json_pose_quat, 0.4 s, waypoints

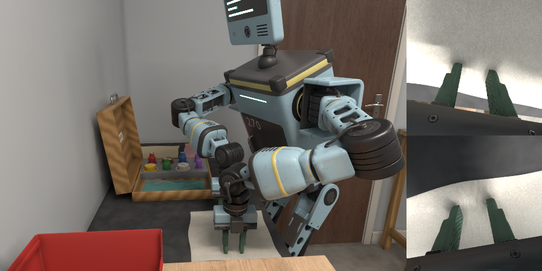R 327 140 813, 0 0 -100, -92 38 0, 33. L 400 304 813, 0 0 -100, -92 38 0, 33. Base. Camera 755 883 1332, -40 -87 -28, -91 41 0
{"right": {"position": [0.327, 0.140, 0.813], "rotation": [0.000, 0.555, -0.832, 0.000], "gripper": 0.033}, "left": {"position": [0.400, 0.304, 0.813], "rotation": [0.001, 0.555, -0.832, 0.001], "gripper": 0.033}, "base": [0.000, 0.000, 0.000]}

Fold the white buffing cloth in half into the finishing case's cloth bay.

{"right": {"position": [0.328, 0.140, 0.810], "rotation": [0.000, 0.555, -0.832, 0.003], "gripper": 0.023}, "left": {"position": [0.400, 0.304, 0.811], "rotation": [0.003, 0.555, -0.832, 0.000], "gripper": 0.023}}
